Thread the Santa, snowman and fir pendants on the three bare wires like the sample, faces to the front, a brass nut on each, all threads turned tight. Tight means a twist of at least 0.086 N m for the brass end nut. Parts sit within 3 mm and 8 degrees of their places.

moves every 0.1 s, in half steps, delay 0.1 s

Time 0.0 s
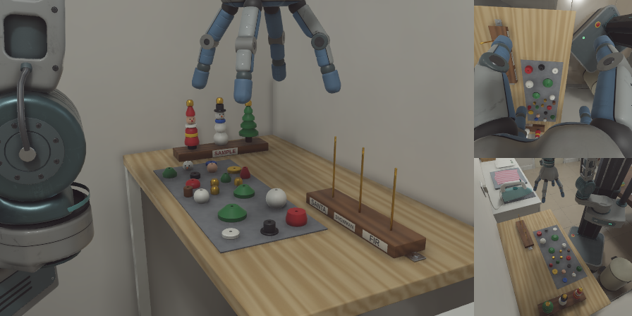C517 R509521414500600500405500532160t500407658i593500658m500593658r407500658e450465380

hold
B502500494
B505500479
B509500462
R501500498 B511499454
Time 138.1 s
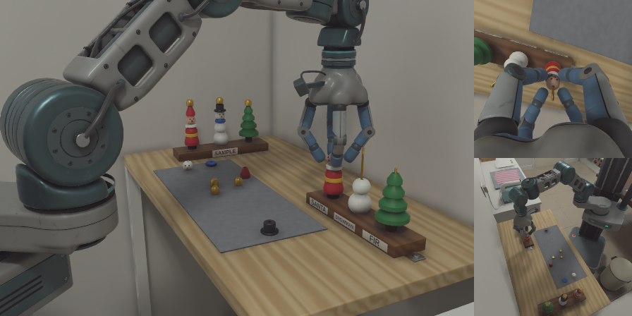C517 R545562463500600500509500600032t500474658i526500658m500525657r474500658e489489419

R500434500
R500434500
R500444500
R500468500
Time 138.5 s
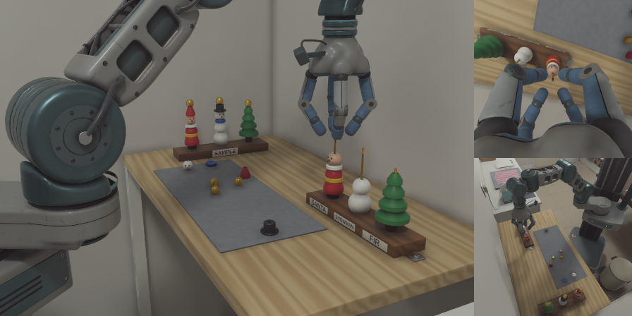C517 R545549463500600500509500600032t500474658i526500658m500525657r474500658e488486419

hold
R500500500
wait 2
Rt500497501i505500501m500504501r495500502
Rt500481505i527500506m500520505r481500505
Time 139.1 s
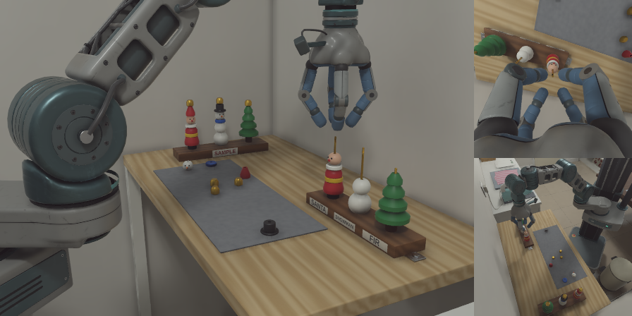C517 R545546463500600500509500600032t500474658i526500658m500525657r474500658e488485420

Rt500457506i555500503m500544506r437500501
Rt500443500i577500489m500558501r413500483
Rt500455495i565500482m500549496r432500482
Rt500472493m500531493
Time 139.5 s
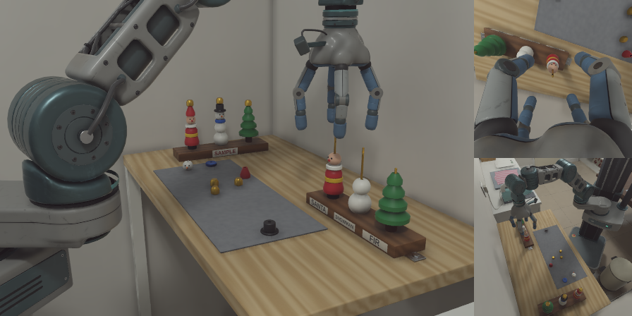C517 R545546463500600500509500600109t500434664i574500663m500562664r422500662e488485420

Ri519500489r485500490
Ri512500491m500506498r489500492
Rt500499500i510500493
R494500508t500513500i509500493m500488500r493500494
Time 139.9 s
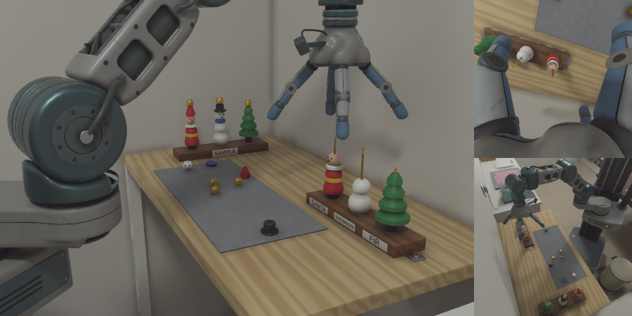C517 R545546463500600500509500600160t500407657i616500645m500593658r383500644e488485420

R482498519500498500500t500513500m500488500
R464506538500496500500t500511500m500489500r498500498
R449522554500492500500t500511499m500490499
R438538565500488500500t500512500m500489500
